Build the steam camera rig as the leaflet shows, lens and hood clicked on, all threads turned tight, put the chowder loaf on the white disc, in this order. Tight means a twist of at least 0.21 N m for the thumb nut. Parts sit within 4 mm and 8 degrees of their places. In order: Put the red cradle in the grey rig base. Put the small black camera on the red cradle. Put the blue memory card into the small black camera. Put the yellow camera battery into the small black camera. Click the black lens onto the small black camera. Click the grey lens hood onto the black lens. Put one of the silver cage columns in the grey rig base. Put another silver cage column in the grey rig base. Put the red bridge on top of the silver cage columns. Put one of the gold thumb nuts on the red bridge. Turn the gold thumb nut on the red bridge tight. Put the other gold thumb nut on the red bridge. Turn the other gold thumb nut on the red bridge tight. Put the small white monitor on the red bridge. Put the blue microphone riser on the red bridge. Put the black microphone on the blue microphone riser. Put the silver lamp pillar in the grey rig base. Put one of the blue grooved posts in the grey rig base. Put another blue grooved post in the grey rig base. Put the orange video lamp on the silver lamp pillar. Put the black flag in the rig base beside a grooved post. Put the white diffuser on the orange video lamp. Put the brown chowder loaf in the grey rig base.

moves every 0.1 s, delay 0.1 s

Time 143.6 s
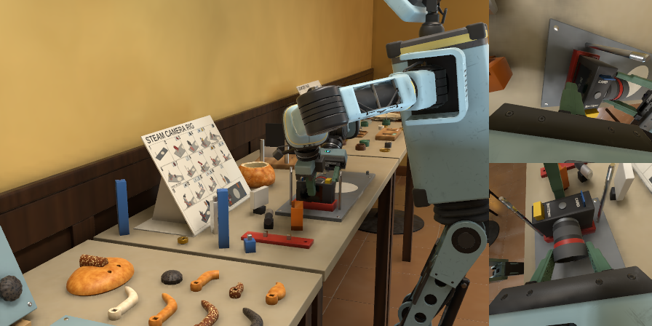C513 R559626681473572436408500538058e612573781 L547622653513594531534466588000e545548562

hold
L500500500
hold
hold
R500500501
R500500500500500500512
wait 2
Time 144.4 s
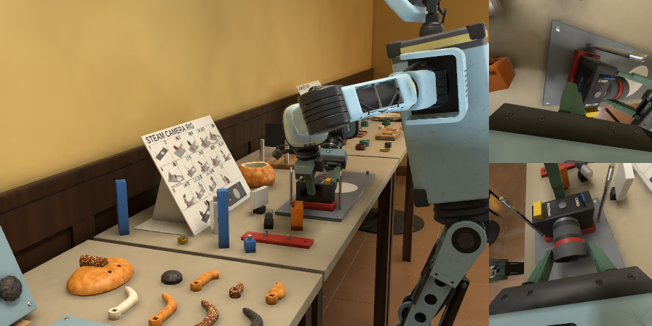C513 R559626681473572436408500538070e612573781 L547622653513594531534466588000e545548562

hold
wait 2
R500496500 L500495500
R500490499 L499489498
R500481500 L494482491498500501500
R501475500e495483504 L487479481495500502500
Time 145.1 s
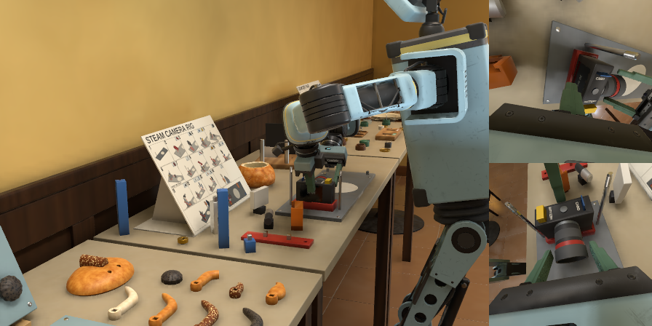C513 R559623680473572436408500538070e611572782 L547618652513594531534467588000e545547561

R501471502501500499500e495480505 L478483467491500504500
R502473505e498482506 L471489455489500505500
R506481516503500499500 L467491449487500506500
R512491529506500498500 L468492450487500506500e515492483
R516498542509500496500 L472493457489500505500e512493488
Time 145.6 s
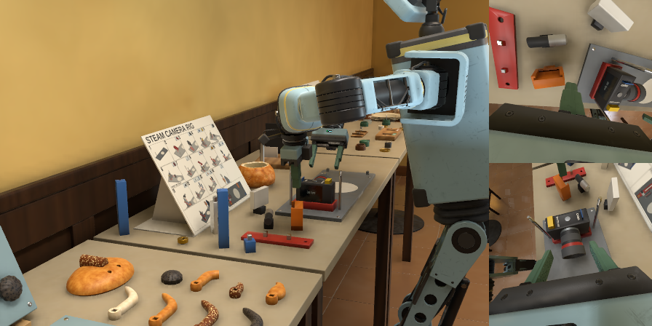C513 R561610688474576440408500539070e613560788 L532610628504599511536488593000e554541550

R519503551511500495500 L477495465491500504500
R520505554511499495500 L484497476493500503500
R520505555511499495500 L491498486496500502500
R521504556511500495500 L496498493498500501500
R521504556512500495500e535484517
